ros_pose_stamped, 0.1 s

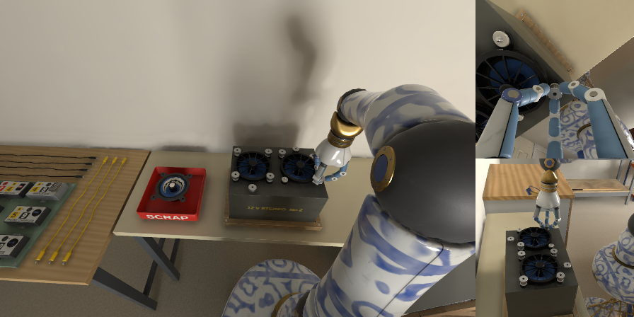R 426 -84 212, 0 0 -100, -96 -30 0, 20, tips 0 -18 146, 17 7 146, -16 9 147. Base. Camera 20 155 711, 69 4 -73, 5 -100 0
pose: {position: {x: 0.4261, y: -0.0844, z: 0.2125}, orientation: {x: -0.805, y: 0.594, z: 0.000, w: 0.000}}
gripper: {position: 0.0204}
thumb: {thumb_x: 0.0000, thumb_y: -0.0182, thumb_z: 0.1460}
index: {index_x: 0.0169, index_y: 0.0070, index_z: 0.1463}
middle: {middle_x: -0.0158, middle_y: 0.0087, middle_z: 0.1468}
base: {forward: 0.0000, left: 0.0000, turn_left: 0.000}

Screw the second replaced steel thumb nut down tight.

pose: {position: {x: 0.4262, y: -0.0842, z: 0.2128}, orientation: {x: -0.804, y: 0.595, z: 0.000, w: 0.000}}
gripper: {position: 0.0226}
thumb: {thumb_x: 0.0000, thumb_y: -0.0192, thumb_z: 0.1460}
index: {index_x: 0.0181, index_y: 0.0059, index_z: 0.1460}
middle: {middle_x: -0.0167, middle_y: 0.0088, middle_z: 0.1466}
base: {forward: -0.0001, left: 0.0000, turn_left: 0.000}
